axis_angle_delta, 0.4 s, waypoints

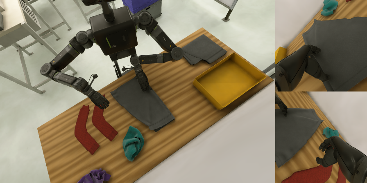R 442 -225 931, 0 0 -100, 80 60 0, 30, tips 15 24 124, 21 70 125, 4 70 125, -12 70 122, -27 72 109. L 341 70 829, 0 1 -100, -100 -9 0, 96, tips 16 8 123, 21 -105 124, 3 -104 126, -13 -107 121, -28 -103 103. Base. Camera 839 32 1786, -42 -1 -91, 27 95 -14

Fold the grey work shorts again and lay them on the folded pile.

right position: 2.2 2.9 -0.8; rotation: 0.00 0.01 1.00 12.1; gripper: 6.2; thumb: 0.0 -1.6 0.0; index: 0.0 1.6 0.0; middle: 0.0 1.6 0.0; ring: 0.0 1.6 0.0; little: 0.1 1.3 0.0
left position: 1.6 1.4 4.8; rotation: 0.00 0.03 -1.00 12.6; gripper: 6.7; thumb: -0.1 -1.2 0.2; index: 0.0 2.0 0.1; middle: 0.1 1.7 0.0; ring: 0.0 2.1 0.0; little: 0.0 1.2 0.6
base: 0.0 0.0 0.0
